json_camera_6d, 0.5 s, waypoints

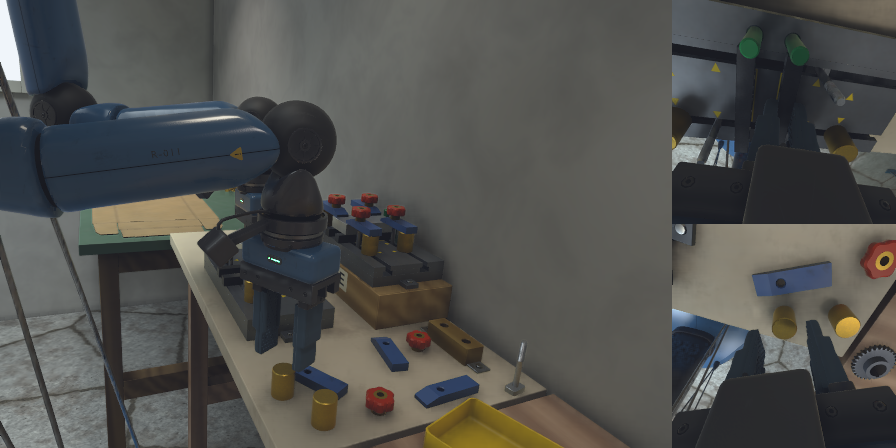R -55 134 526, -8 96 27, 83 22 -52, 42. L -123 70 758, -5 98 20, 44 20 -87, 13. Base. Camera 1046, 8 -96 -27
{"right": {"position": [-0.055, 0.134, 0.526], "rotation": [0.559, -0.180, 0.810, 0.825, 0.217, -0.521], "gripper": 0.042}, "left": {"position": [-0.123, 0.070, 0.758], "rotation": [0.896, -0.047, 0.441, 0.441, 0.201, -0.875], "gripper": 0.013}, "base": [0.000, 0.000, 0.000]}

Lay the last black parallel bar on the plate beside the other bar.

{"right": {"position": [-0.058, 0.162, 0.533], "rotation": [0.559, -0.180, 0.810, 0.825, 0.218, -0.521], "gripper": 0.042}, "left": {"position": [-0.124, 0.070, 0.758], "rotation": [0.897, -0.047, 0.441, 0.441, 0.199, -0.875], "gripper": 0.000}, "base": [0.000, 0.000, 0.000]}
